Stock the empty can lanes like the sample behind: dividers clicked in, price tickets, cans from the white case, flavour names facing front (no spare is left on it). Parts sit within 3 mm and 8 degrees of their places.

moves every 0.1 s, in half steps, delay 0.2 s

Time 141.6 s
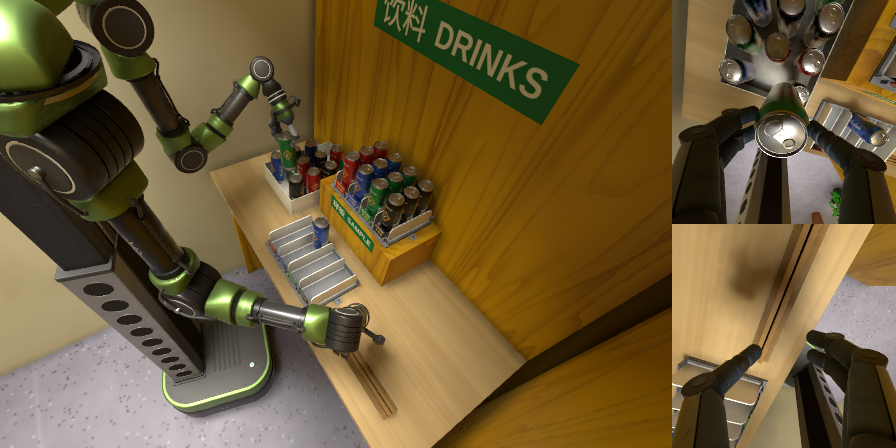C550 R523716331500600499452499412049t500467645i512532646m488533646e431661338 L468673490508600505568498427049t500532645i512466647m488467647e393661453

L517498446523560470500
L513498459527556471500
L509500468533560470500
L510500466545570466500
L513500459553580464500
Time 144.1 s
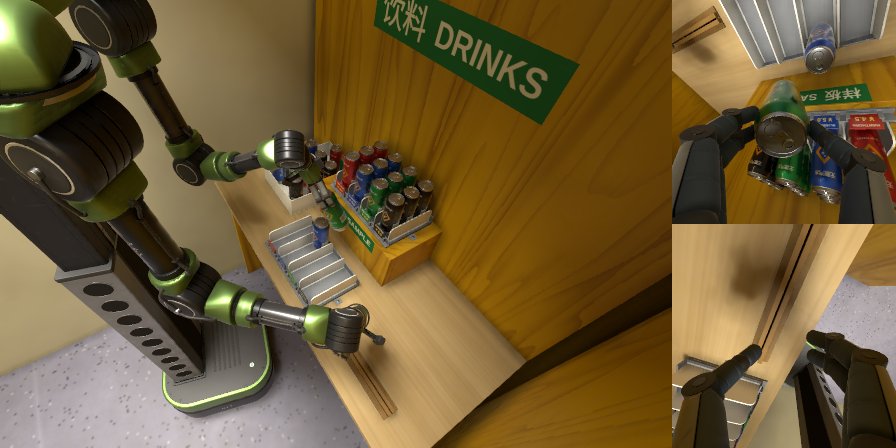C550 R523716331500600499452499412049t500467645i512532646m488533646e431661338 L505673422544589490492515598049t500532645i512466647m488467647e410658438

L514502477520552543500
L511510482511536530500
L507532484505516519500
L506558487502498510500
L503590491501484504500
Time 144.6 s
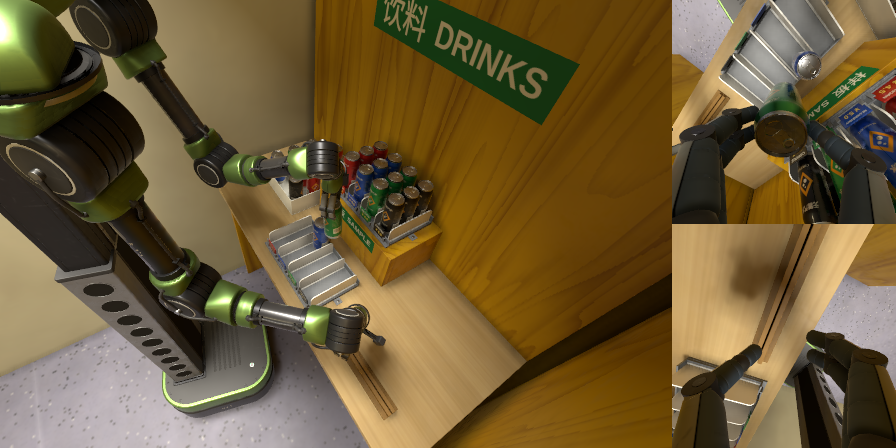C550 R523716331500600499452499412049t500467645i512532646m488533646e431661338 L510674414504600498534500594049t500532645i512466647m488467647e427651430

L499610496500478500500
L498614500500480500500
L496604503
L496584503
L496564501
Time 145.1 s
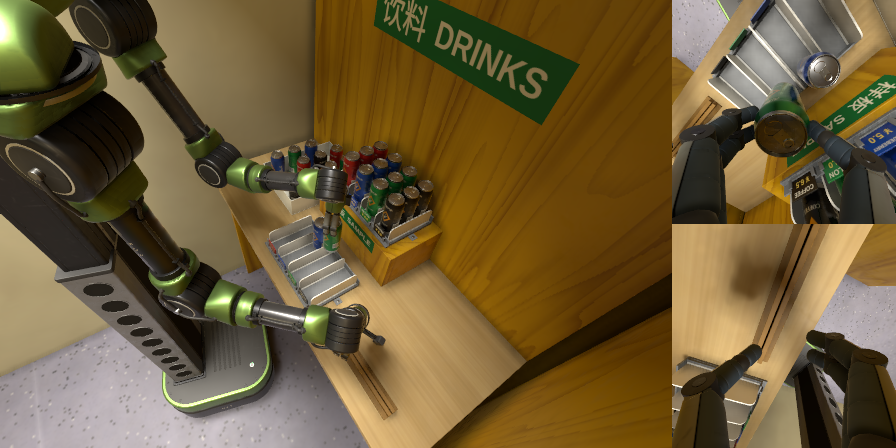C550 R523716331500600499452499412049t500467645i512532646m488533646e431661338 L511693412500600500527500596049t500532645i512466647m488467647e428650429

L496536501
hold
hold
hold
L498496502
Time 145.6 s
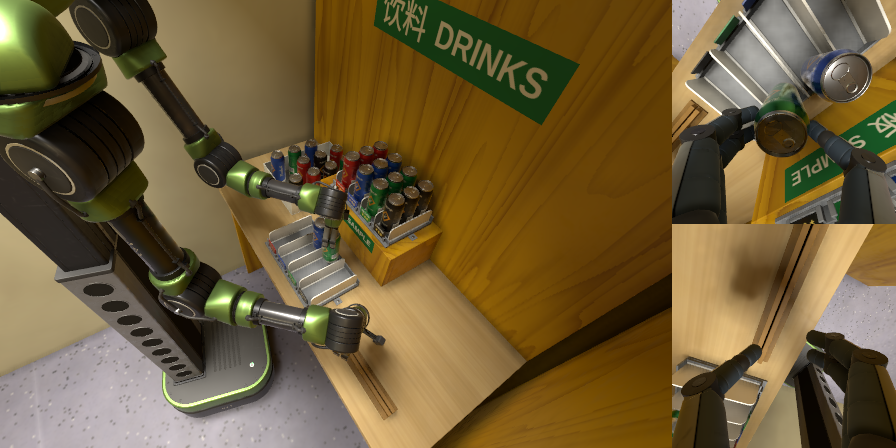C550 R523716331500600499452499412049t500467645i512532646m488533646e431661338 L511706412499600500525501597049t500532645i512466647m488467647e427651429

hold
L501502504498500500500
L505510507496500503500
L505520507
L503528506496500503500
L499530504
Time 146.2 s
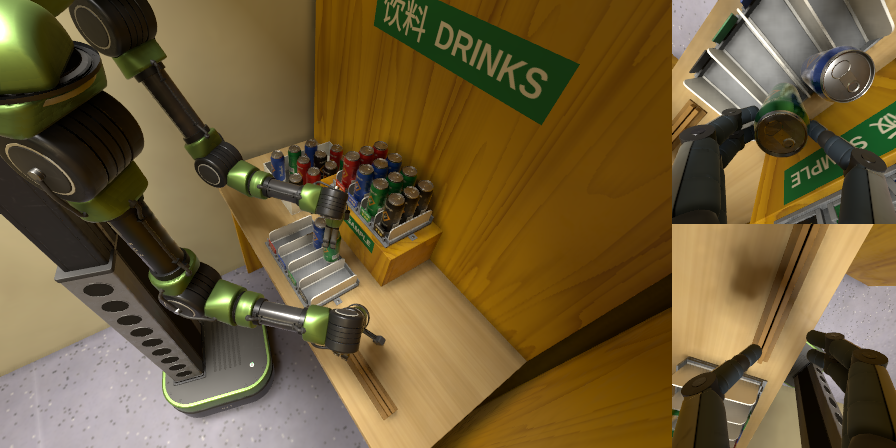C550 R523716331500600499452499412049t500467645i512532646m488533646e431661338 L512707413499600498525502597049t500532645i512466647m488467647e427650430

L496528503
L496520503
hold
hold
Lt500481495i500518495m500517495
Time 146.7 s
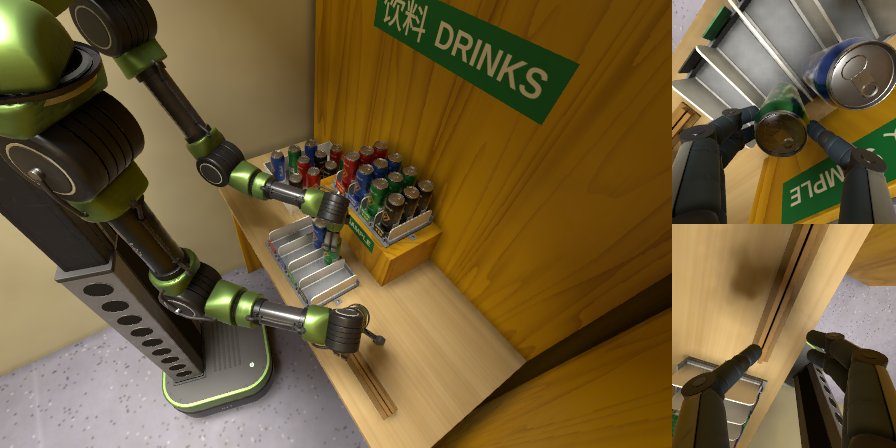C550 R523716331500600499452499412049t500467645i512532646m488533646e431661338 L512714413498600497525503597049t500532645i512466647m488467647e428650430

hold
hold
L498504500t500490499i500509499m500509499
Lt500499500i500500501m500500501
Lt500501500i500499501m500499501
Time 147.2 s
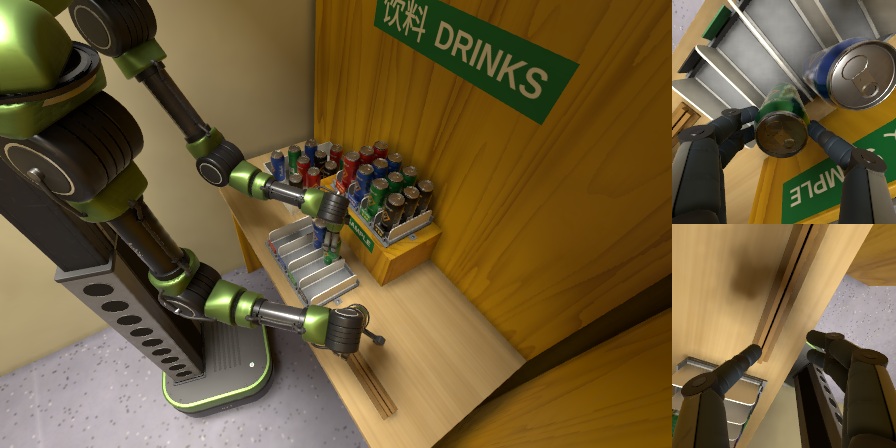C550 R523716331500600499452499412049t500467645i512532646m488533646e431661338 L512714413498600497525503597049t500532645i512466646m488467646e429650430

L496498503t500503500i500498500m500498500
L498478502t500504500i500497500m500497500
L499454504t500509500i500493499m500492499
L493438507t500510500i500490499m500491499
L489434516i500493500
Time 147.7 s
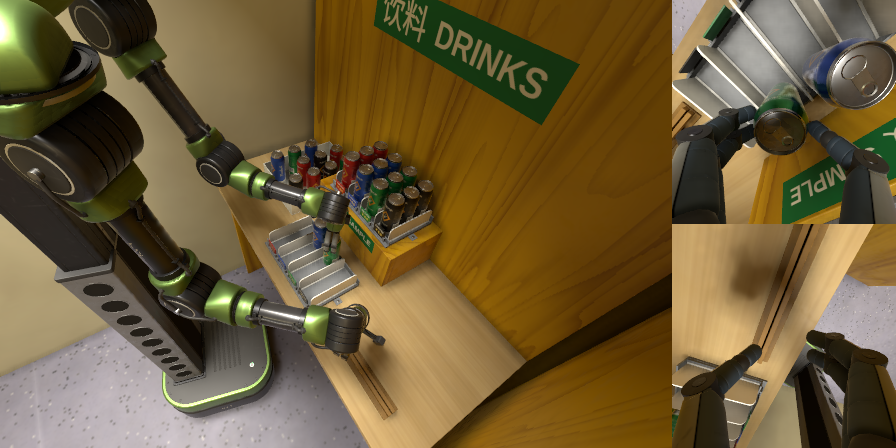C550 R523716331500600499452499412049t500467645i512532646m488533646e431661338 L512712413498600497525503597057t500536645i512461647m488463647e429650430

L476444537500498500500i500498500m500497500
L464456563500496500500
L447474593502490500500
L435486615502486500500t500501501i500501500
L426494631502482500500
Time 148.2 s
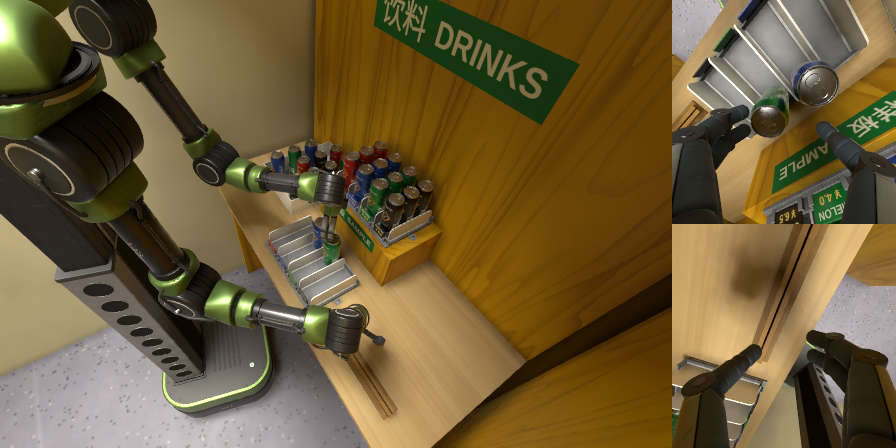C550 R523716331500600500452499412049t500467645i512532646m488533646e431661338 L508701420498600497524503597073t500545645i512455647m488455646e425652433

L423498638502482500500
L421500640502484500500
L421500642502484500500
L421500642502484500500
L421498642502484500500
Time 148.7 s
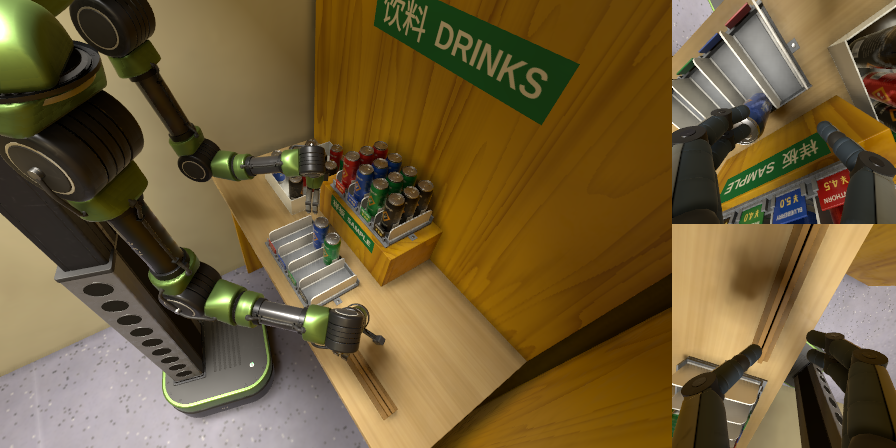C550 R523716331500600499452499412049t500467645i512532646m488533646e431661338 L493700448499600498512502599074t500546646i512455647m488455647e409659443

L421498640502486500500
L421498640504486499500
L421500640504484499500
L419500640504484501500
L421500640502484502500
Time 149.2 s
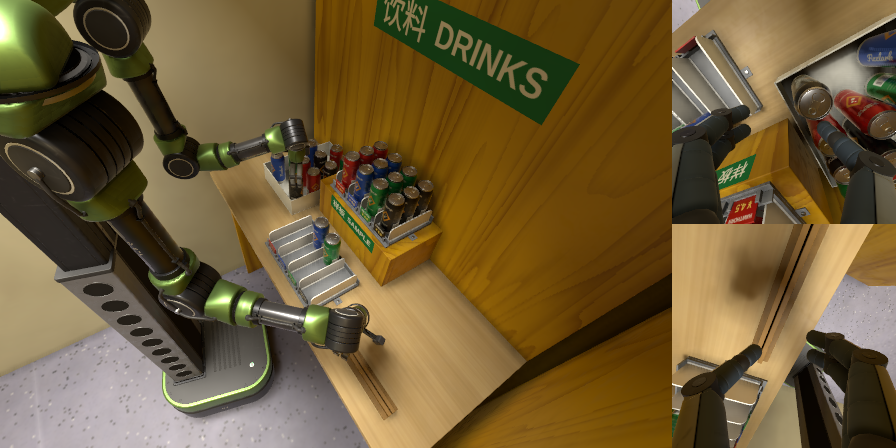C550 R523716331500600499452499412049t500467645i512532646m488533646e431661338 L477700478500600498501502600074t500546646i512455647m488455647e394662448

L423500638502486500500
L429500628502486500500
L435500617504488499500
L446502595504490499500
L458508574504492499500
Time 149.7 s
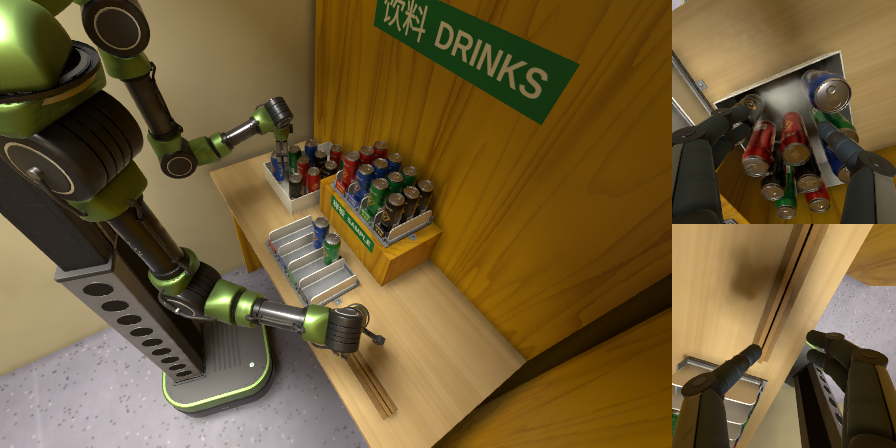C550 R523716331500600499452499412049t500467645i512532646m488533646e431661338 L461700507500600499489501599074t500546646i512455647m488455647e389662449

L473522545502494500500
L486532523
L495526509
L498514502
L498504500
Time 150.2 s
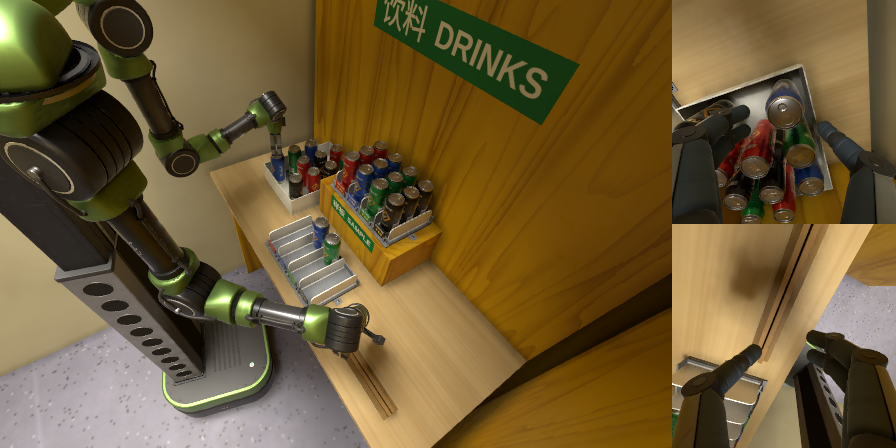C550 R523716331500600499452499412049t500467645i512532646m488533646e431661338 L454703520501600500484500599074t500546646i512455647m488455647e389662450

hold
hold
hold
L498516498t500496500i500505500m500505500
L498534498500500502500
L498550498t500496500i500505500m500505500
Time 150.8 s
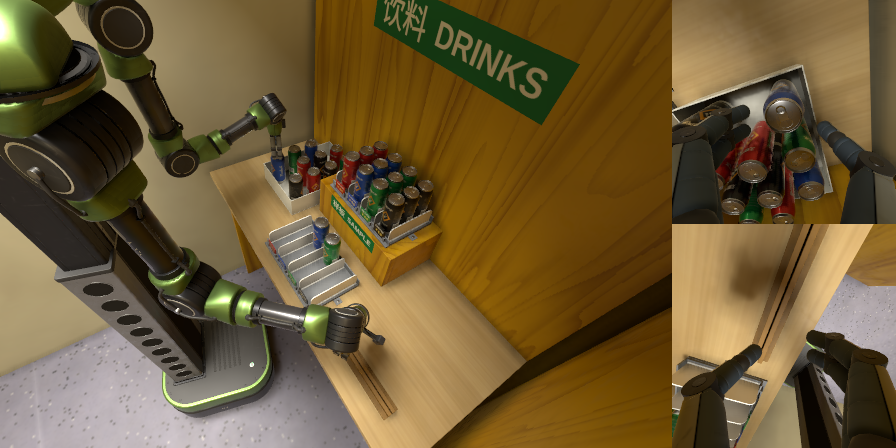C550 R523716331500600499452499412049t500467645i512532646m488533646e431661338 L454705520501600500484500599074t500546646i512455647m488455647e389662450

L498550500t500495500i500505500m500505500
L498542500t500495500i500505500m500505500
L498530500t500495500i500505500m500505500
Lt500495500i500505500m500505500
Lt500495500i500505500m500505500
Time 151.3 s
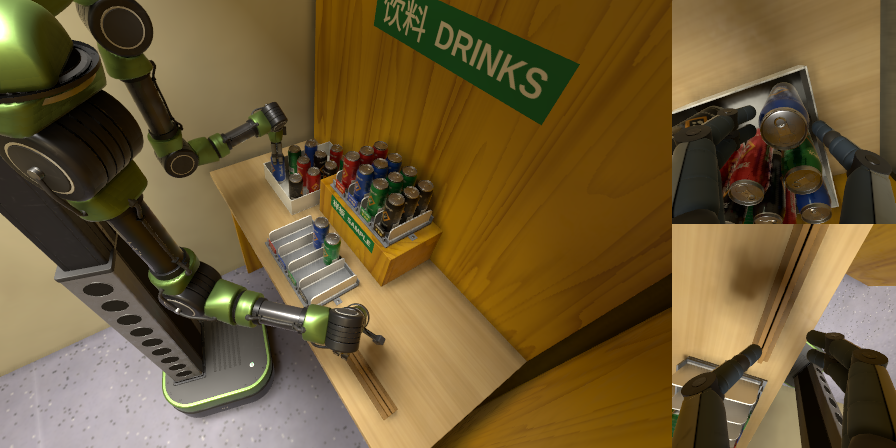C550 R523716331500600499452499412049t500467645i512532646m488533646e431661338 L454713520499600500484500599060t500539646i512462647m488463647e389662449

Lt500495500i500505500m500505500
Lt500496499i500502500m500502500
Lt500489497i500508498m500508498
Lt500481495i500514497m500514497
Lt500479494i500516496m500517496
Lt500479494i500517496m500517496
Lm500518496
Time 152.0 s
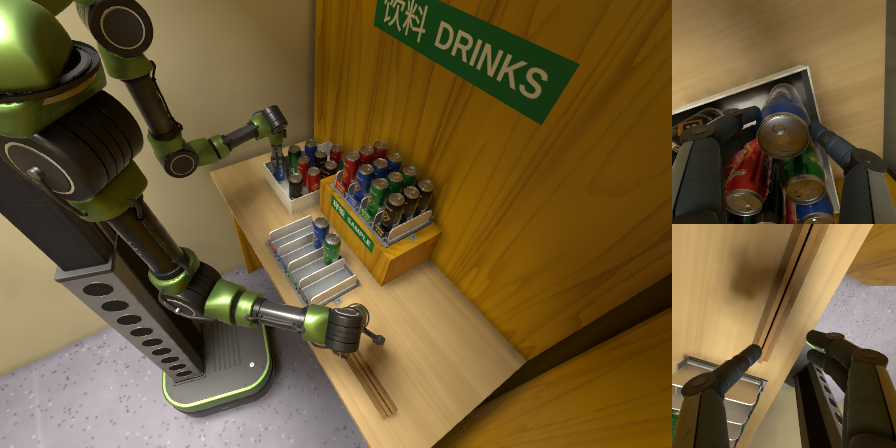C550 R523716331500600499452499412049t500467645i512532646m488533646e431661338 L454716520500600500484500599050t500534645i512467646m488467646e388662449

hold
L498484498
L498460498
L500424500
L500392500
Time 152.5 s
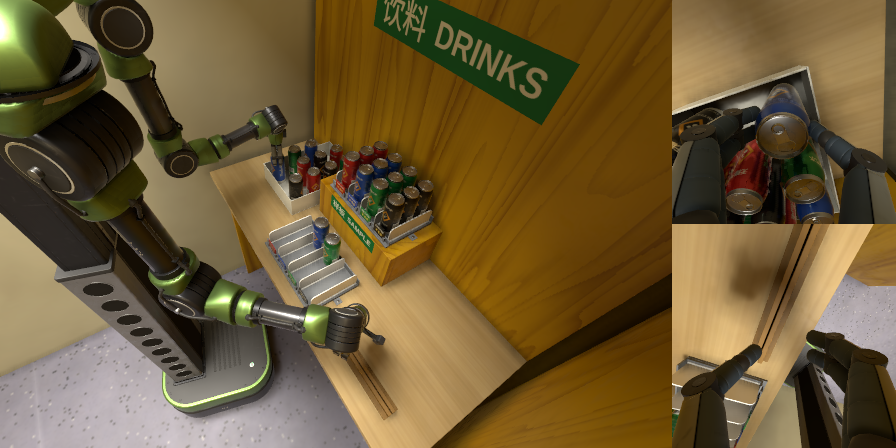C550 R523716331500600499452499412049t500467645i512532646m488533646e431661338 L454715520500600500484500599049t500533645i512467646m488467646e388662449

L501368494
L505356481
L510362466
L515382449
L517412444500496500500
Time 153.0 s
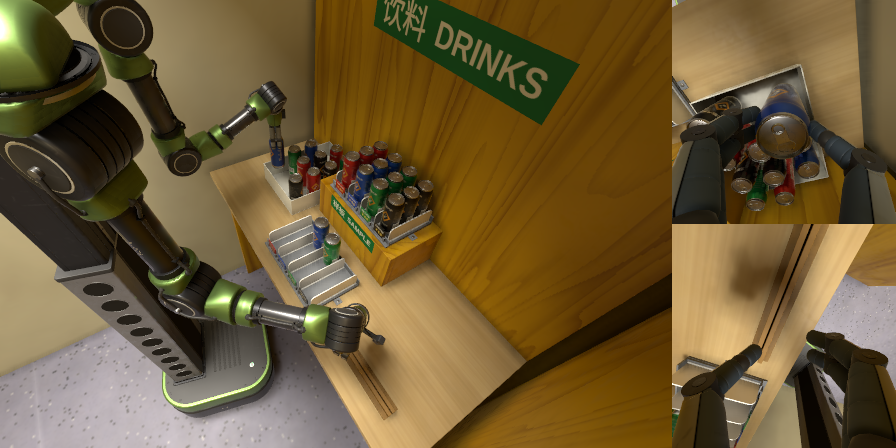C550 R523716331500600499452499412049t500467645i512532646m488533646e431661338 L454691518500600501484499599049t500533645i512467646m488467646e391662451

L515442449500484498500
L511464457503466493500
L508476462509448482500
L507482458516436465500
L506486452523430445500
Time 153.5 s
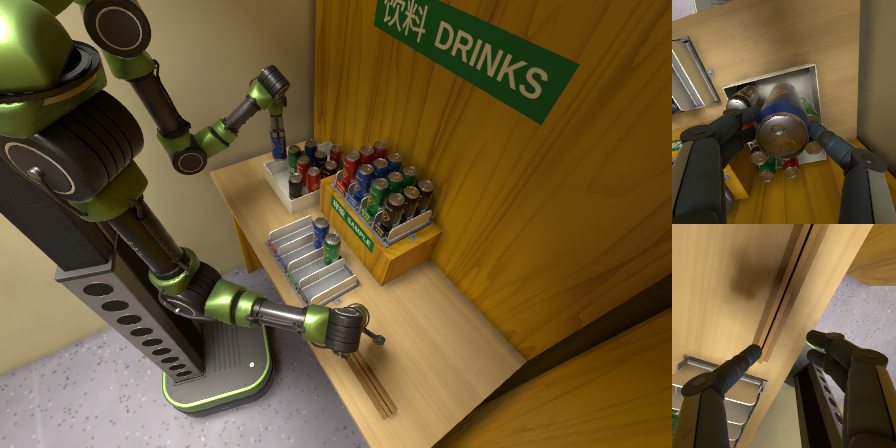C550 R523716331500600499452499412049t500467645i512532646m488533646e431661338 L458676508502600502473499596049t500533645i512467646m488467646e395661453

L506488444522428429500
L509490437514428418500
L513492427501430414500
L520496417483432414500
L525498410463436417500
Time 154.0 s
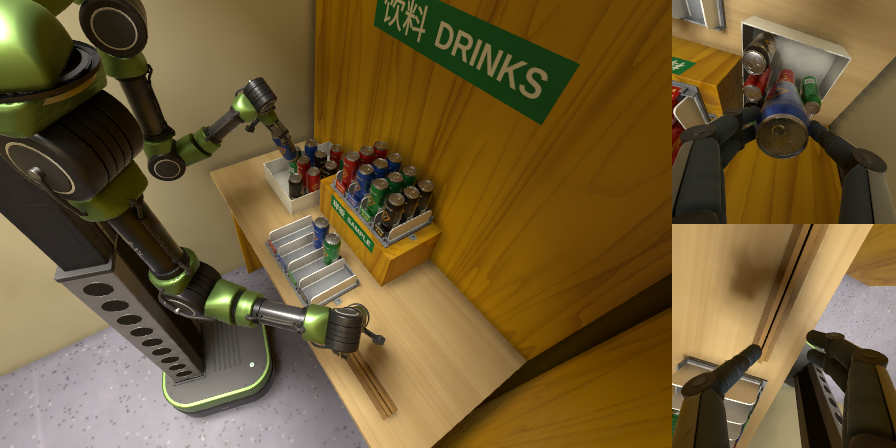C550 R523716331500600499452499412049t500467645i512532646m488533646e431661338 L461673497539589525430511571049t500533645i512467646m488467647e382662446

L528500406446440422500
L529500401429444433500
L529500397417446446500
L531498397409448457500
L533498397403450468500
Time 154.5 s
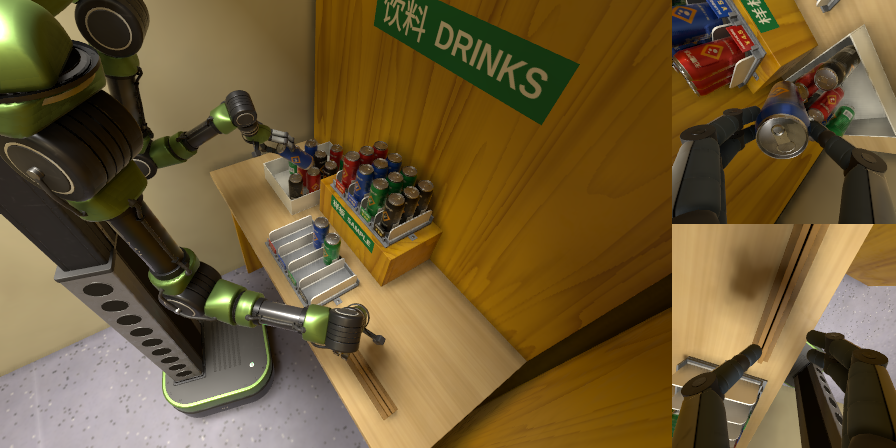C550 R523716331500600499452499412049t500467645i512532646m488533646e431661338 L468673478570566527429567522049t500533645i512467646m488467647e365659442

L535496396399452481500
L537494396398450496500
L537494398402448511500
L538492402410444528500
L535494411420438543500
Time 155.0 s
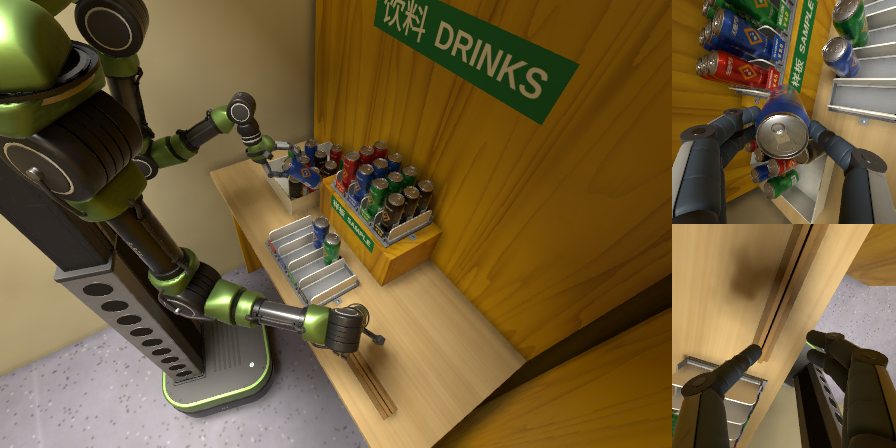C550 R523716331500600499452499412049t500467645i512532646m488533646e431661338 L475673455574567509447566447049t500533645i512467646m488467647e366660443

L531496423433434557500
L527498436447430566500
L523500447462430572500
L519500458476432569500
L514502467486438561500
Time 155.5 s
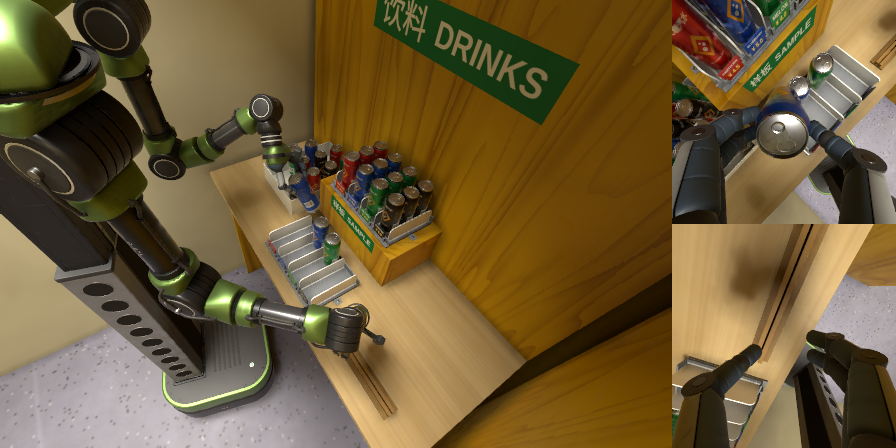C550 R523716331500600499452499412049t500467645i512532646m488533646e431661338 L482674438543590499472511405049t500533645i512467646m488467647e384662447

L513504469495450550500
L511508468498464535500
L513522459500478522500
L515542447500488512500
L517570444
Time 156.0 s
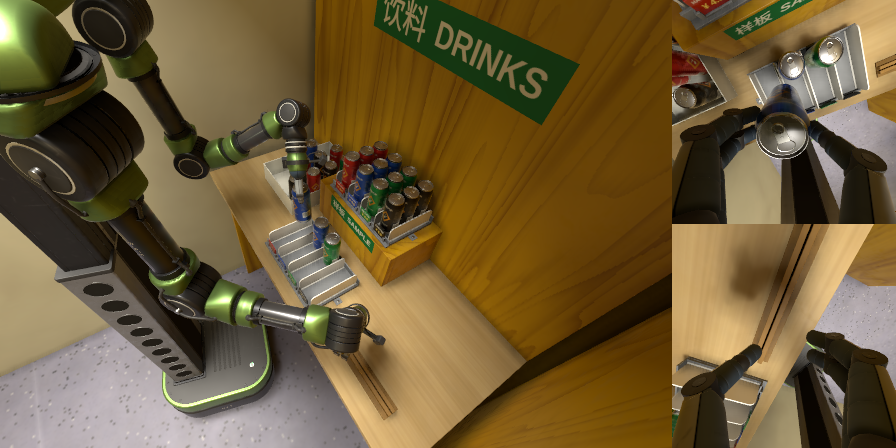C550 R523716331500600499452499412049t500467645i512532646m488533646e431661338 L485676430505600500509500400049t500533645i512467646m488467647e403660447

L514594451
L509606468
L501604484
L499590496
L496572503
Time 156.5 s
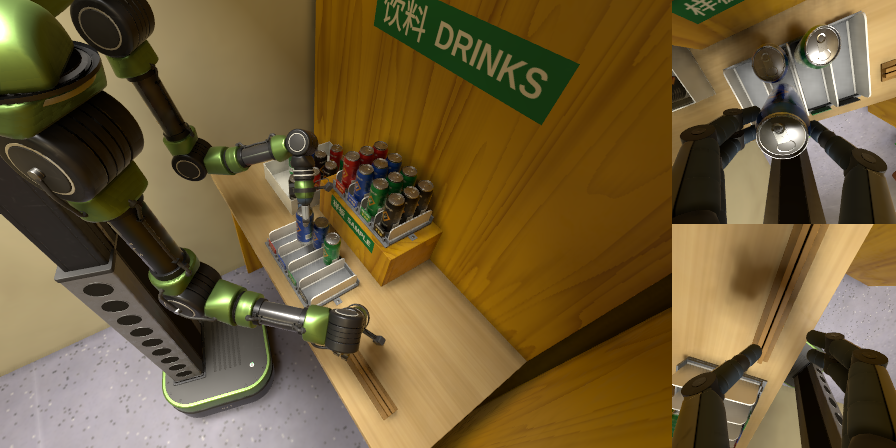C550 R523716331500600499452499412049t500467645i512532646m488533646e431661338 L488693420500600501513501401049t500533645i512467646m488467647e403660445

L496550503
hold
L498508500
hold
L498498500500500500500
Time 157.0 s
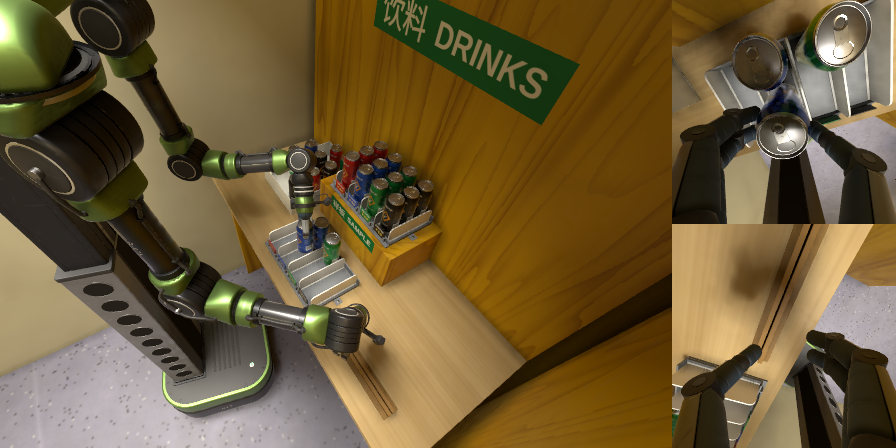C550 R523716331500600499452499412049t500467645i512532646m488533646e431661338 L488706420501600500513500401049t500533645i512467646m488467647e400661446

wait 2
L499502506
L502512510
L502522510
L501530506t500480495i500518496m500518495
L498530502
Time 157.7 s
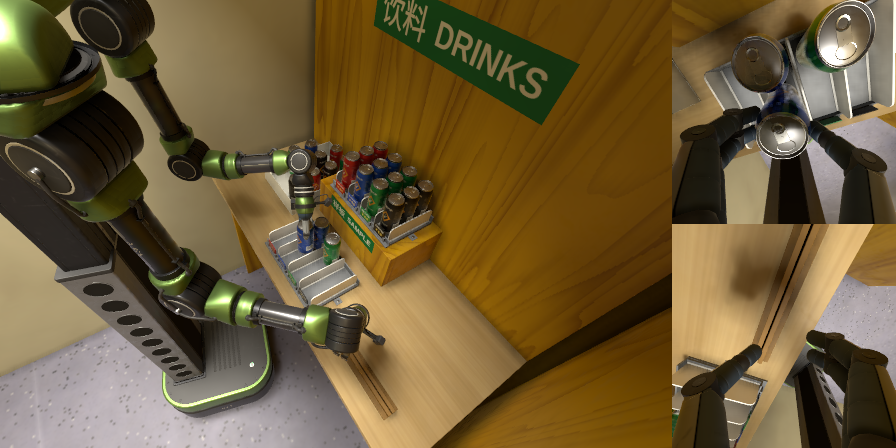C550 R523716331500600499452499412049t500467645i512532646m488533646e431661338 L488707421501600500513500401049t500533645i512467646m488467647e400661446

L498526500
L498516500
hold
hold
hold
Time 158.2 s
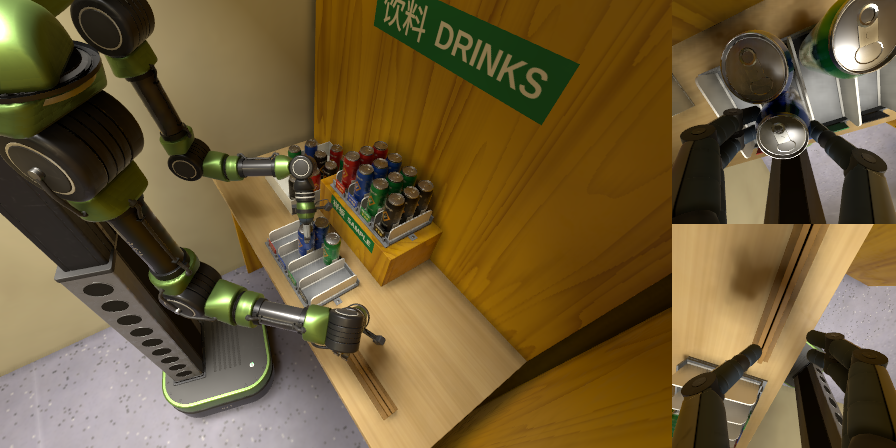C550 R523716331500600499452499412049t500467645i512532646m488533646e431661338 L489714421501600500513500401049t500533645i512467646m488468646e400661446

L496502501t500490498i500509498m500509498
L498504500t500499500i500500501m500500501
L498502500t500501500i500499500m500499500
L498496502t500502500i500497500m500497500
L496474503t500503500i500496500m500496500
L498448502t500508500i500492500m500492500
L496420503t500511500i500491500m500491500
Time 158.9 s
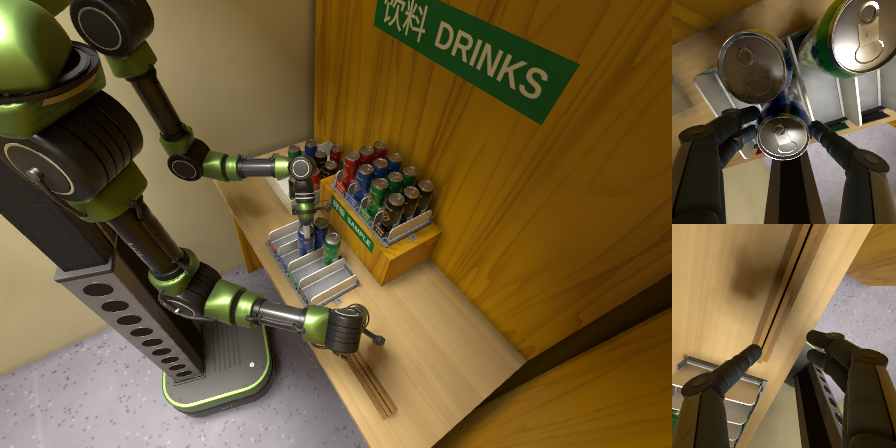C550 R523716331500600499452499412049t500467645i512532646m488533646e431661338 L489714421501600501513500401054t500536645i512465647m488465647e400661446

L497408505t500508500
L497416517500496500500t500503500
L500438535500490500500
L500464559500476502500
L503482585500464502500
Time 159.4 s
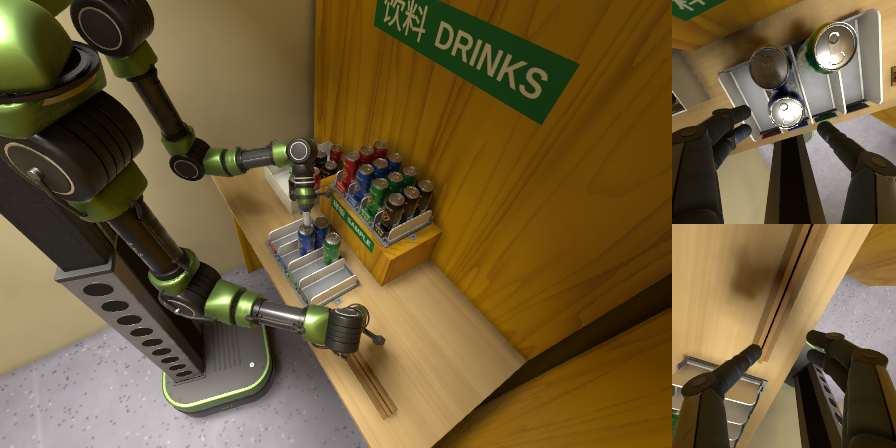C550 R523716331500600499452499412049t500467645i512532646m488533646e431661338 L489698423501600500514500401073t500546645i512456647m488456647e401661446

L502494615500450500500
L504498639500442500500
L503498658500434500500
L505498666500432500500
L506500670500430500500
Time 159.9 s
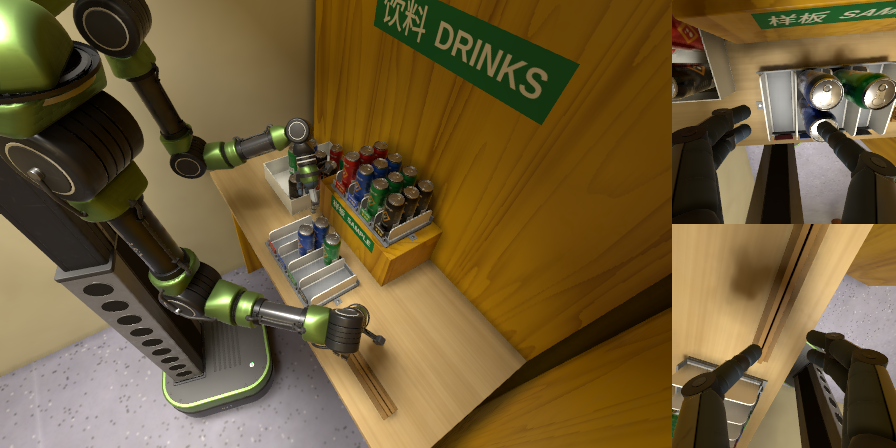C550 R523716331500600499452499412049t500467645i512532646m488533646e431661338 L490695444500600500544500410073t500546645i512456647m488456647e399661448

L505500668502432500500
L505498657502436500500
L505498643502440500500
L504500615502448500500
L503506587502456500500
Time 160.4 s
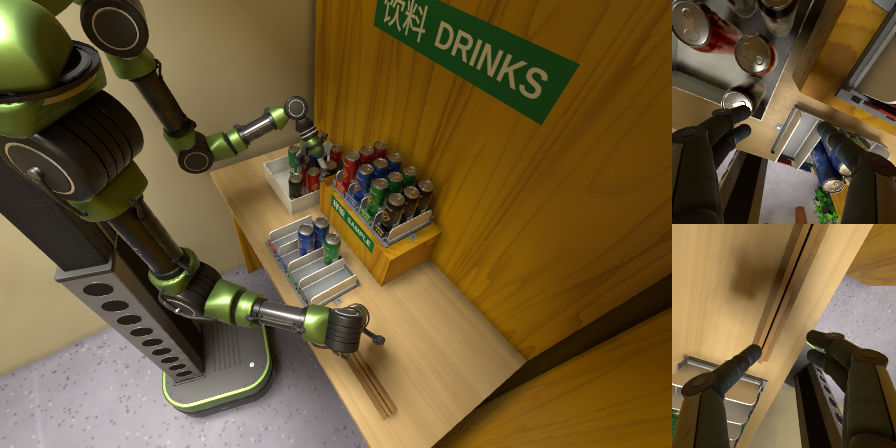C550 R523716331500600499452499412049t500467645i512532646m488533646e431661338 L491695479500600499581500442073t500546645i512456647m488456647e401660454

L501520561502472500500
L499536543
L499548527
L498550513502498500500
L498536502
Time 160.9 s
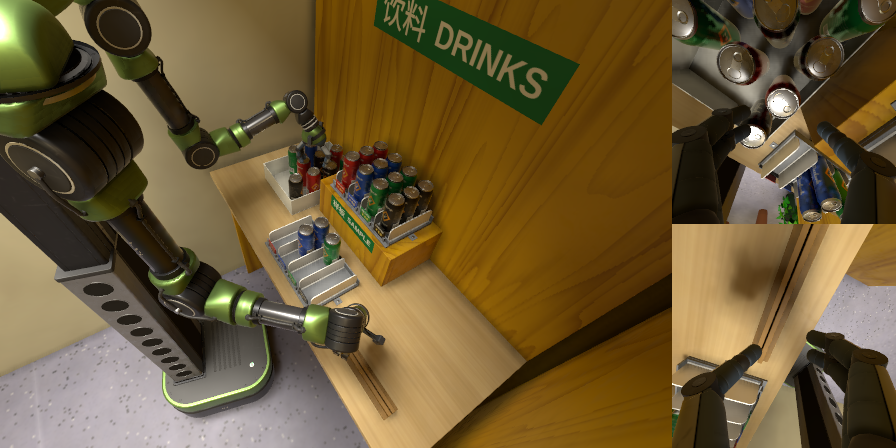C550 R523716331500600499452499412049t500467645i512532646m488533646e431661338 L492699495500600499593500463073t500546645i512456647m488456647e403660458

L498518500
hold
hold
hold
hold
hold
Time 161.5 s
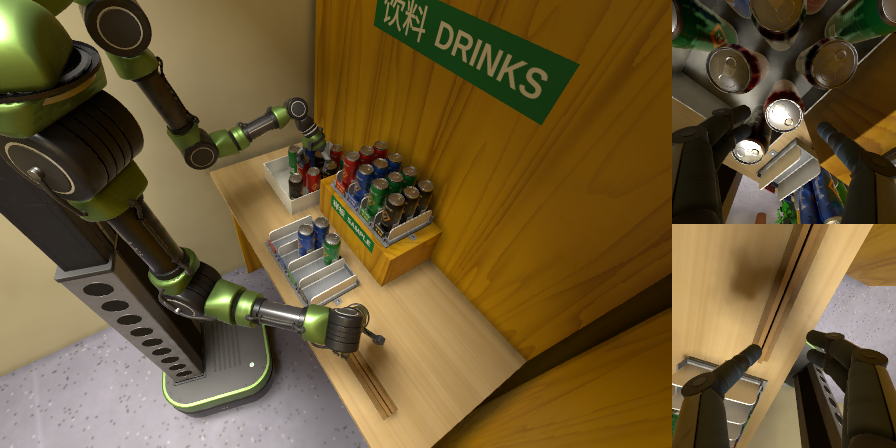C550 R523716331500600499452499412049t500467645i512532646m488533646e431661338 L492704496500600500593500464073t500546645i512456647m488456647e403660458

hold
L500518498t500494500i500505500m500505500
L500538498500502500500
L500552498t500495500i500505500m500505500
L498552500t500495500i500505500m500505500
L498542500t500495500i500505500m500505500
L498530500t500495500i500505500m500505500
Lt500495500i500505500m500505500
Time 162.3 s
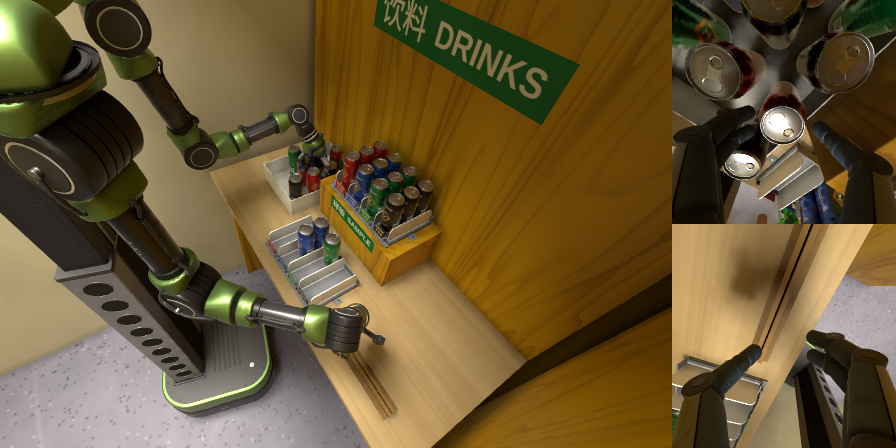C550 R523716331500600499452499412049t500467645i512532646m488533646e431661338 L492712496500600500593500463061t500539645i512461647m488461647e402660457

L498506498t500495500i500505500m500505500
L498500498t500499500i500501500m500501500
Lt500492499i500506499m500506499
Lt500484496i500512497m500512497
Lt500479494i500516496m500516496
Li500516497
Lt500480495i500517497m500517497
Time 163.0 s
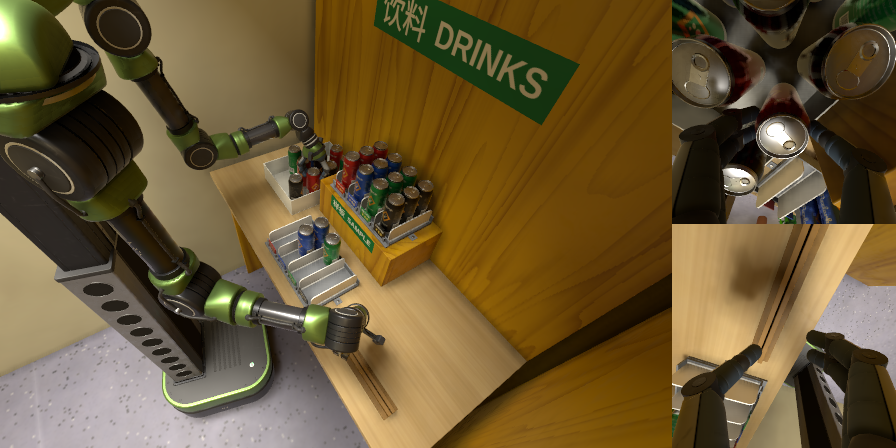C550 R523716331500600499452499412049t500467645i512532646m488533646e431661338 L492716496500600500593500463049t500533645i512466646m488467646e402660457

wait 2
L498472500
L498440500
L500398500
L498370498
L493354495
L488356492
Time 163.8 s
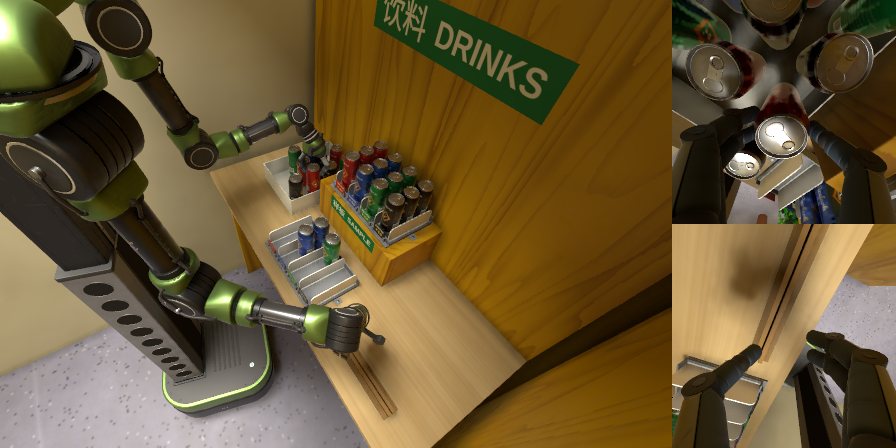C550 R523716331500600499452499412049t500467645i512532646m488533646e431661338 L492708496500600500593500463049t500532645i512466647m488467647e402660457

L485378486498502500500
L483404483498508500500
L485436484498526502500
L485456486500548500500
L483468485502572498500
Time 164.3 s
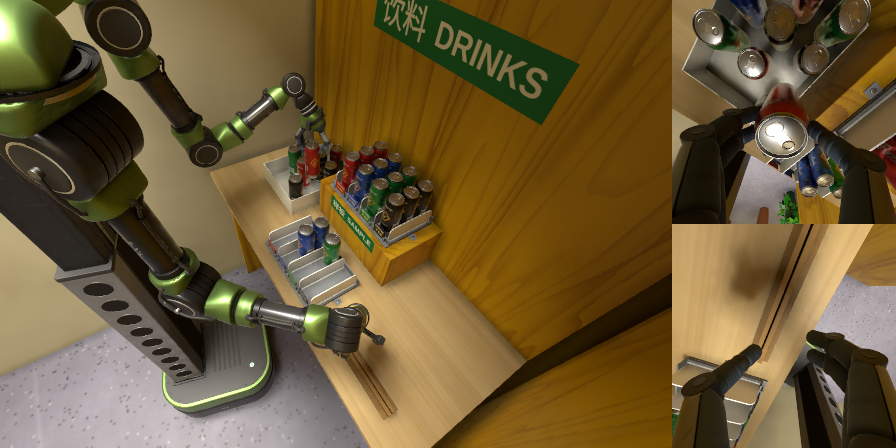C550 R523716331500600499452499412049t500467645i512532646m488533646e431661338 L491681494500600500593500462049t500532645i512466647m488467647e406659460

L480472481506590491500
L476476478518596476500
L471482475531594458500
L466490469543590446500
L464494466551586442500
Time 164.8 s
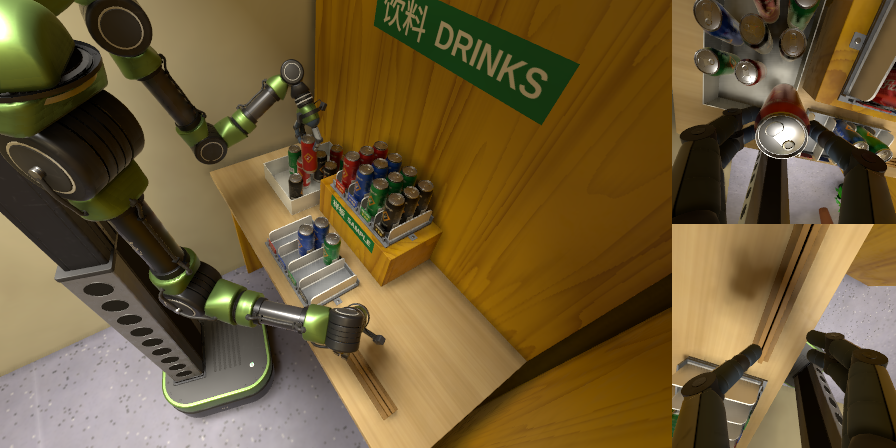C550 R523716331500600499452499412049t500467645i512532646m488533646e431661338 L488674491506600503562499422049t500532645i512466647m488467647e408658462

L467498461558586447500
L473500460563586454500
L478500457569588465500
L484500454572586473500
L488500453572582483500
